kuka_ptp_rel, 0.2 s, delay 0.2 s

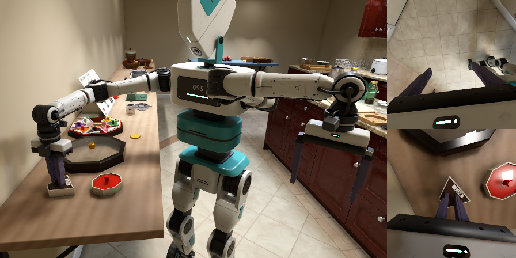R joints 79 40 -80 65 -99 89 4, 579 -320 47, 0 0 -100, -34 94 0, 18. L joints 106 -11 83 106 72 95 83, 330 500 221, 0 0 -100, 0 -100 0, 128. Torso joints 392. Base. Camera 977 511 587, -78 -50 -37, -55 84 4

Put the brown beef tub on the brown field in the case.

R: PTP_REL {A1 2.22, A2 0.36, A3 0.62, A4 0.81, A5 0.70, A6 2.66, A7 0.37}
R: GRIP(11.6)
L: PTP_REL {A1 0.02, A2 0.04, A3 0.00, A4 0.03, A5 0.00, A6 -0.01, A7 -0.07}
